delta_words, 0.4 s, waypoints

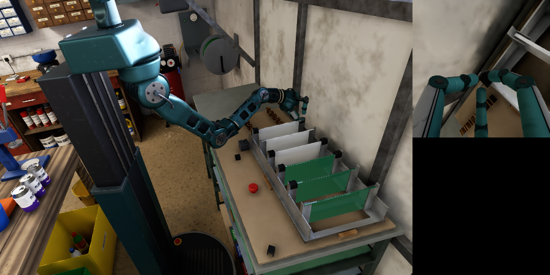R 357 613 981, 59 80 13, -78 60 -17, 22, tips 0 -15 148, 19 11 152, -18 11 152. Base. Camera 766, -8 57 82, 99 14 0

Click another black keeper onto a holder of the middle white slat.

R left 35 up 20 away 24 tipaway 1 ccw 1 tipleft 6 open 9t500492504i502501501m498501500 B500500500
